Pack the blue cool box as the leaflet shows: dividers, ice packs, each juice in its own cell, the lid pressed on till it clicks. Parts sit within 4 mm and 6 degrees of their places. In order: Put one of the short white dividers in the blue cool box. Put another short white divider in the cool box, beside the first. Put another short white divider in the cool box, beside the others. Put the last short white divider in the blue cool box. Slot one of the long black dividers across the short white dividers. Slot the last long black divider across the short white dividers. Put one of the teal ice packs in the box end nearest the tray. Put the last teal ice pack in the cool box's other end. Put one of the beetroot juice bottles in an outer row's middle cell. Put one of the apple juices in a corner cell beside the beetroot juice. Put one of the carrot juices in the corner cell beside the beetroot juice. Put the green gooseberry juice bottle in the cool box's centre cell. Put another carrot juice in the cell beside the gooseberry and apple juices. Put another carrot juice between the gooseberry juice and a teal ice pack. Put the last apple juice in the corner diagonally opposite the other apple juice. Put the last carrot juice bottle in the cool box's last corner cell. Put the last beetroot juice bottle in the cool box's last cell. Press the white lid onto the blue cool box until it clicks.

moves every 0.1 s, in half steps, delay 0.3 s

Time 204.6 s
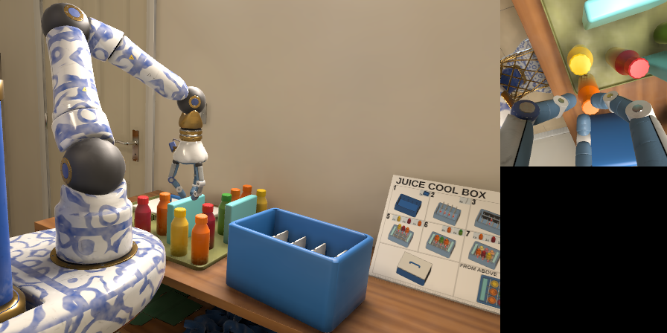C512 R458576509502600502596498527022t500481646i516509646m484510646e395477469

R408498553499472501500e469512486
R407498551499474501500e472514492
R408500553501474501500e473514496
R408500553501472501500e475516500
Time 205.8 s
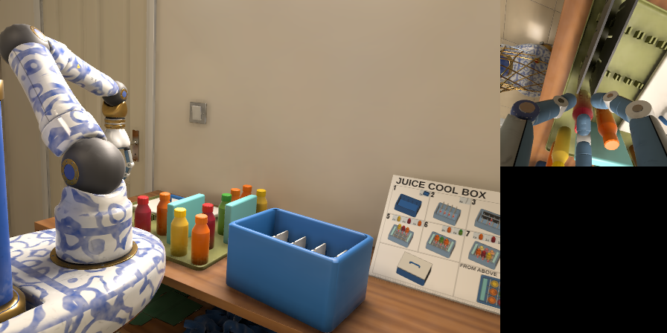C512 R395576545501600500562499578022t500481646i516509646m484510646e375491469

R475500517501492501500
hold
hold
hold
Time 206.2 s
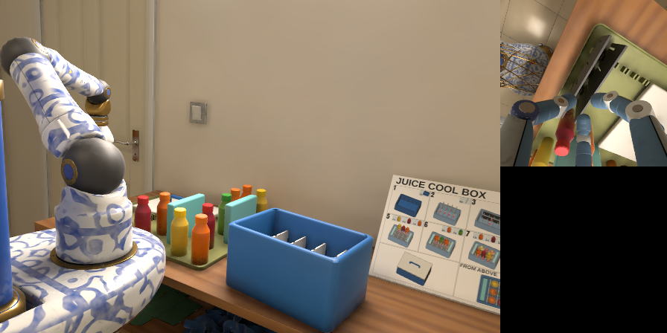C512 R384576552500600500552500585022t500481646i516509646m484510646e374495473

hold
hold
R506522500
R508548500
R510562499
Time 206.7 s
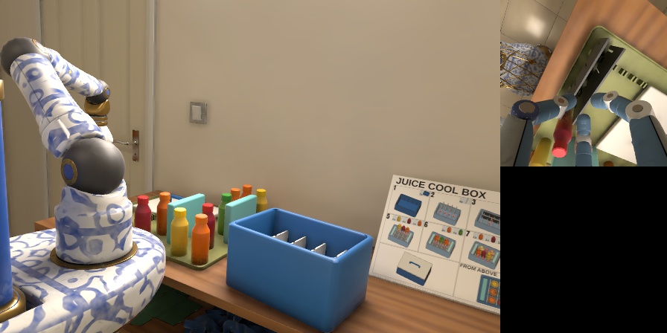C512 R384576552500600500552500585022t500481646i516509646m484510646e374495473

R511568497
R510558499e490526513
R506548497t500501500i499500500m501499500
R501540499t500503499i495498498m505497498
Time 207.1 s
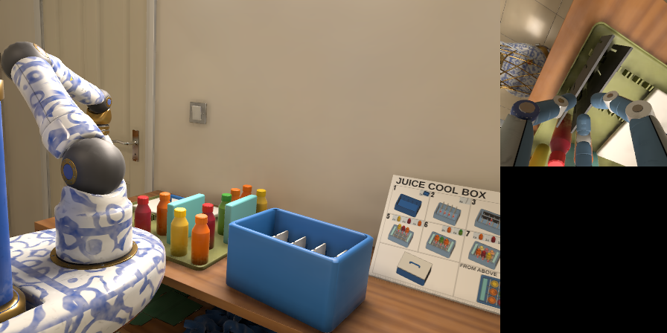C512 R386587552500600500552500585022t500481646i516509646m484510646e373499475

R501534499t500501500i499500500m502499500
R500520500t500503501i497498501m503498501
R499506499t500503501m502499501
Rt500504500i497498500m504498500
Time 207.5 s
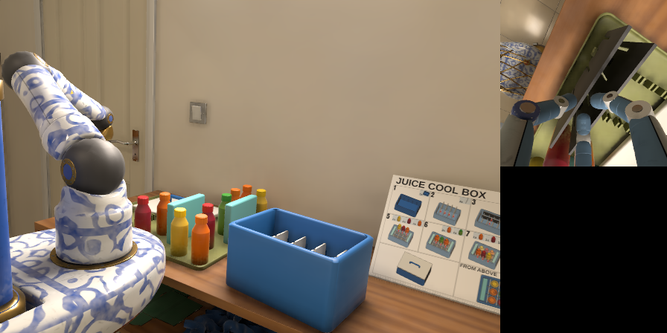C512 R387598551500600500552500585017t500483646i514508645m486508646e372503478

Rt500505500i496497500m505497500
Rt500505500i496498500m505497500
Rt500501500i496498500m505497500
Rt500499499i500500499m506496499
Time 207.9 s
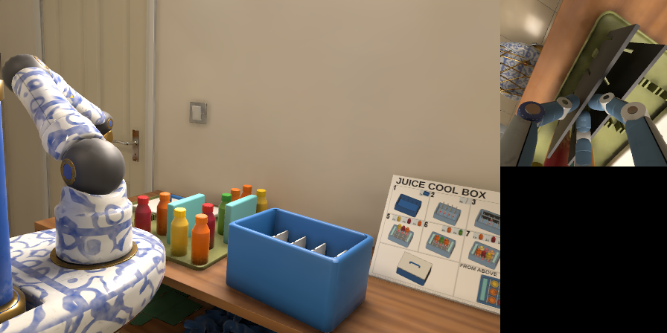C512 R386599551500600500552500585011t500487647i512507646m489506647e371504478

Rt500508496i492495495m509494494
R501496499t500519490i480488486m520488484
R501478499t500527484i471483476m528483474
R500456500t500527482i471483474m529482472
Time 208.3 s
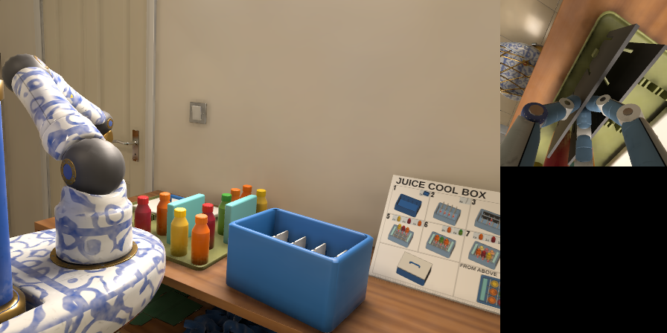C512 R386599551500600500552500585005t500487647i509505646m493504648e371504478

R499434499t500526483
R500418500e507470482
R500406500e510470482
R500398500e517466483
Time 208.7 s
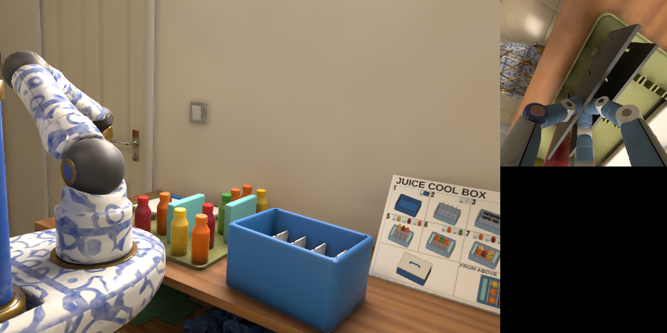C512 R386593551500600500552500585000t500491646i506505645m495505646e373499475

R503396497e521466484
R508400494e523466486
R532420481e523462480
R559444466499502499500e525458472
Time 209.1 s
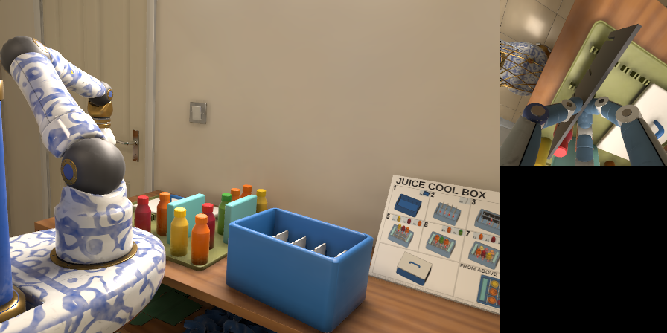C512 R386571551500600501552500585000t500491646i506505645m495505646e376491471

R579472454e527458467
R587492449499502501500e528462469
R592498447497504500500
R592498447499504499500
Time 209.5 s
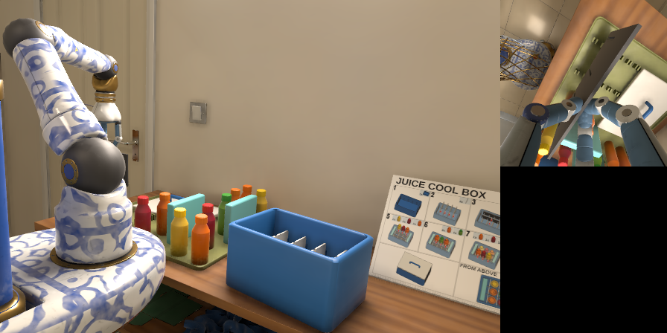C512 R395556546500600501553499585000t500491646i506505645m495505646e382482464

R592500447
R592500445499502499500e532472476
R593500446e530476479
R592500447500502497500
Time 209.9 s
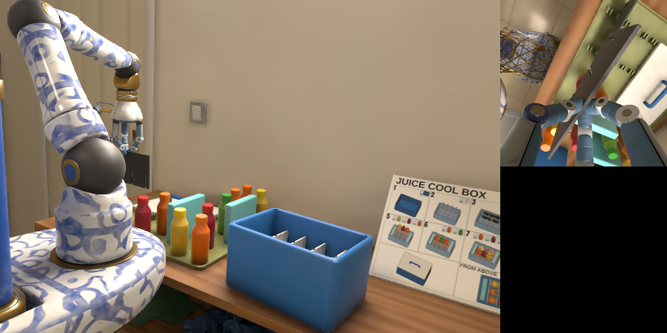C512 R415555534499600501555500584000t500491646i506505645m495505646e390474458

R592500447500504497500
R590500446
R592500447499502499500e535484490
R593498446499502499500
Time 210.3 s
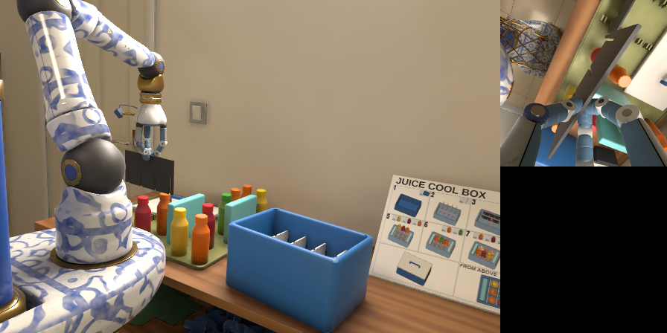C512 R435555522499600501556500583000t500491646i506505645m495505646e399468453

R593498446497502497500
R592500447497504497500
R590500446
R592500447500502497500
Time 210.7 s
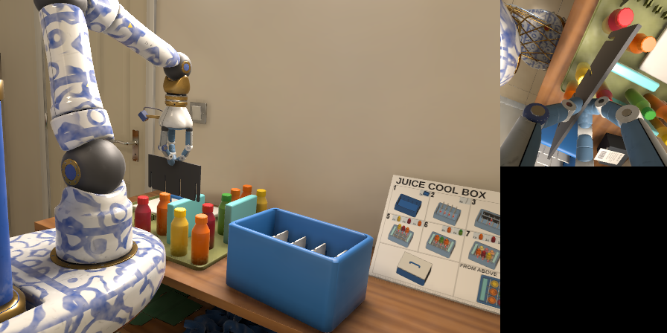C512 R455555510499600501558500582000t500491646i506505645m495505646e408464450

R593500446500502497500
R593498446499502499500
R592498447499502499500
R592500447500504497500
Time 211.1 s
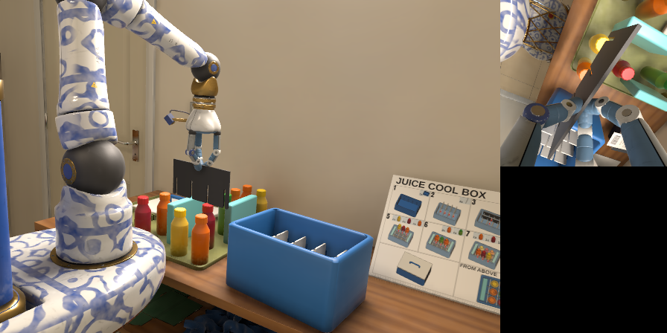C512 R475555498499600500559500581000t500491646i506505645m495505646e420462448

R592500447e530512541
R592500447e534516554
R593500449499502499500e544520552
R595500447500504497500e554522548
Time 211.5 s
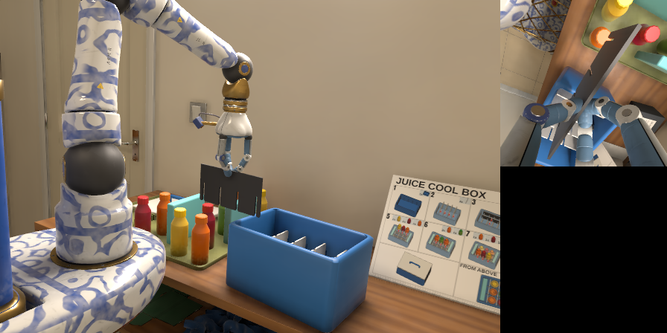C512 R495555486499600500561500579000t500491646i506505645m495505646e429462453

R590498446
R586498447499502499500
R572500459499502499500
R552500470
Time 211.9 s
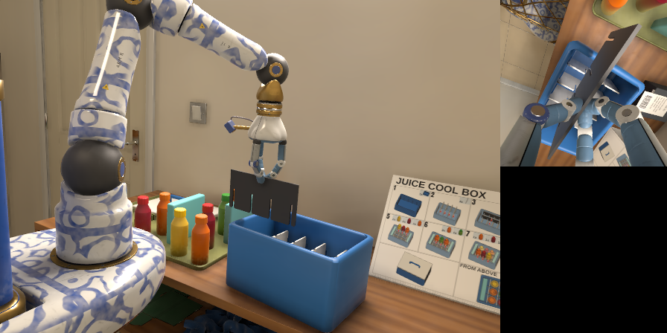C512 R516555474499600500562500578000t500491646i506505645m495505646e441467463

R527498484
hold
R500500500
hold
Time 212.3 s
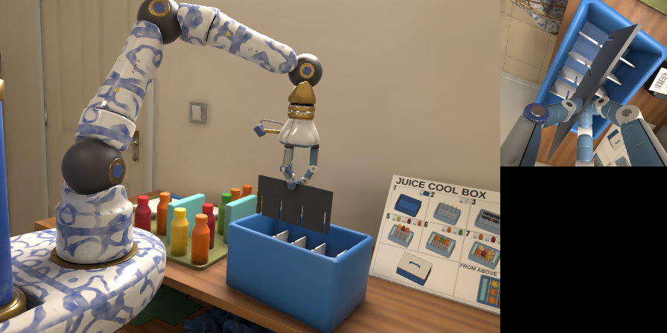C512 R529555465499600500563501578000t500491646i506505645m495505646e451471466

R500504500
R500522500499500501500
R501542499
R503556500499500501500e518520524
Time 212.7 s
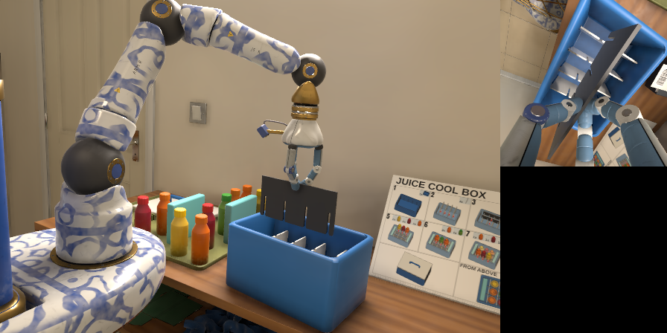C512 R530555465500600500563500578000t500491646i506505645m495505646e451471466

R501560499e518522524
R500548500e514516514
R499532499e510508507
R499524499e509506506
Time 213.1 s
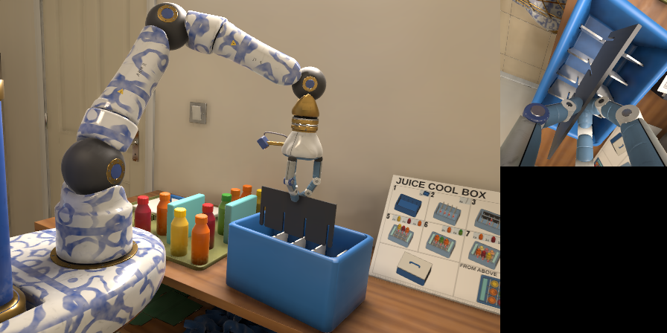C512 R530565465498600499563502578000t500491646i506505645m495505646e455475471

R500524500e510508507
R500534500e513512510
R500544500
R500542500
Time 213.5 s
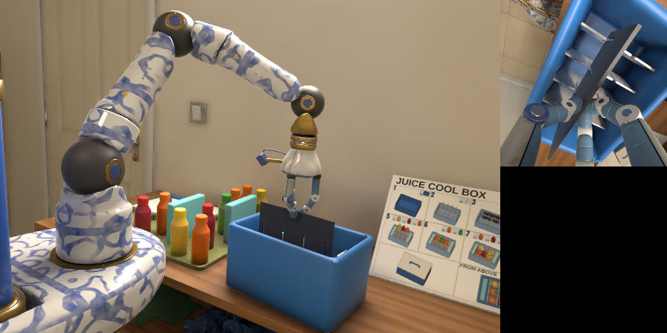C512 R530573465498600499563502578000t500491646i506505645m495505646e457477473

R500534500
R500526500
R500520500
R499520499
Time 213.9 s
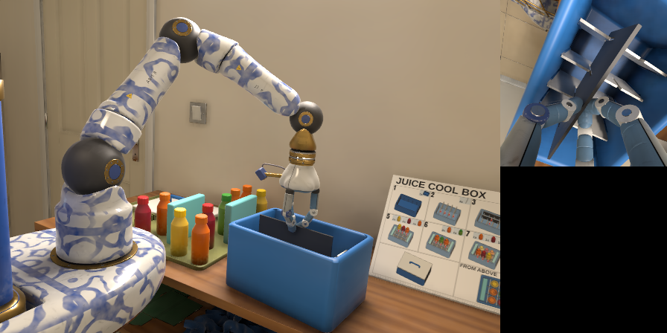C512 R530582465498600499563502578000t500491646i506505645m495505646e460480475

R499520499
R500512500
hold
hold
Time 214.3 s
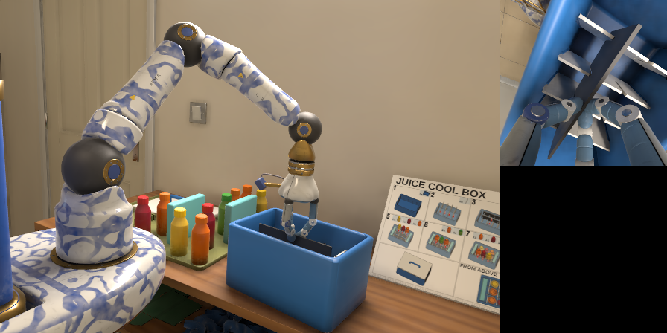C512 R530587465498600499563502578000t500491646i505505645m495505646e462482476

hold
hold
R500514500
R500530500
R500532500
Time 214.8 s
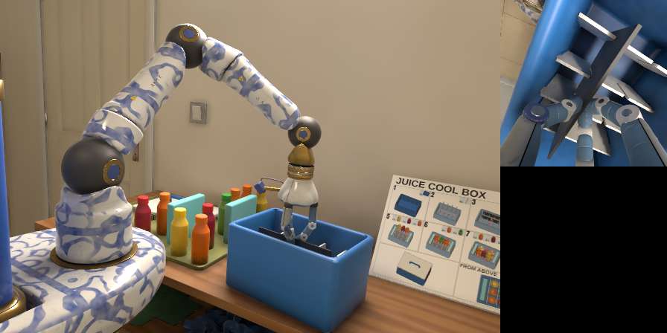C512 R530588465498600499563502578000t500491646i505505645m495505646e462482476

R500526500
R500518500
R500514500t500520488i478486483m523485481e506510508
Rt500507496i492495495m508495494
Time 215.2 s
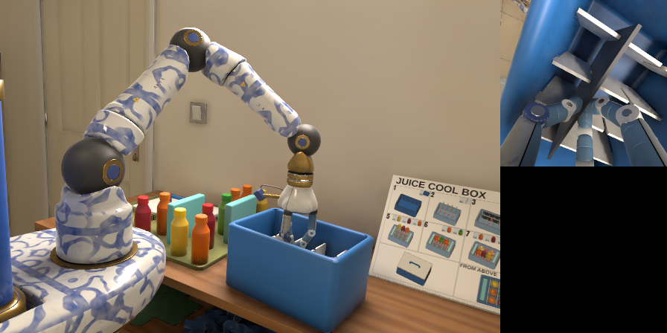C512 R530594465498600499563502578000t500491646i505505645m495505646e465485477

Rt500499500i501500500m499500500
Rt500499500i501501500m499500500
Rt500499500i501501500m499500500
Rt500499499i502501499m499501499
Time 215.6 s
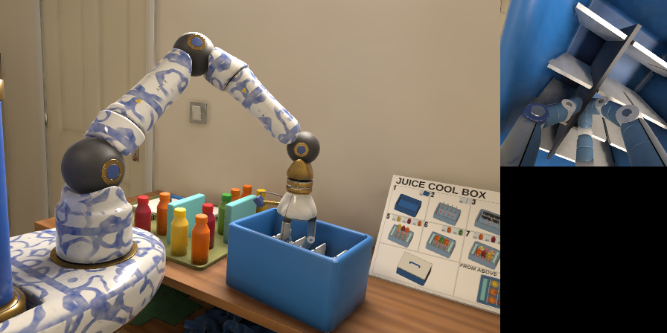C512 R530596465498600499563502578001t500490646i506505645m495505646e466486478

Rt500497499m498501499
Rm498501499
Rt500499500i501500500
Ri501500501m497501501
